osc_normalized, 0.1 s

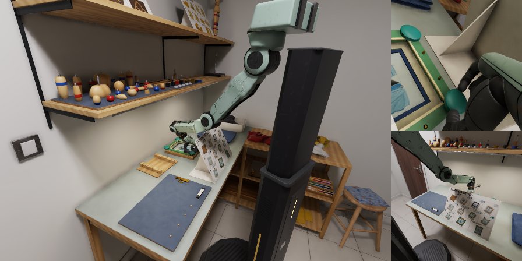R 589 -55 56, -1 -1 -100, -56 -83 1, 24, tips 22 26 129, 23 84 130, 8 54 76, -13 52 67. Base. Camera -362 717 741, 71 -60 -38, -63 -77 3

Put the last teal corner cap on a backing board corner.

[0.000, -0.004, -0.009, 0.000, 0.000, 0.000, 0.85, 0.000, 0.000, 0.000, 0.000, 0.000, 0.000, 0.000, 0.000, 0.000, 0.000, 0.000, 0.000, 0.000, 0.000, 0.000]
